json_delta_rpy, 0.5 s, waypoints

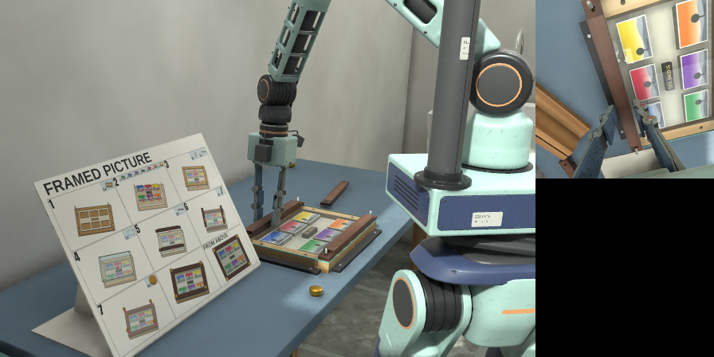R 303 364 50, -8 7 -99, -60 -80 0, 32. Base. Camera -940 536 516, 95 -13 -29, -13 -99 2

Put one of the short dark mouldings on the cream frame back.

{"arm": {"position": {"x": 7.5, "y": 15.7, "z": 46.3}, "rotation": {"roll": 0.0, "pitch": -0.1, "yaw": 0.0}}, "base": {"forward": 0.1, "left": 0.0, "turn_left": 0.0}}
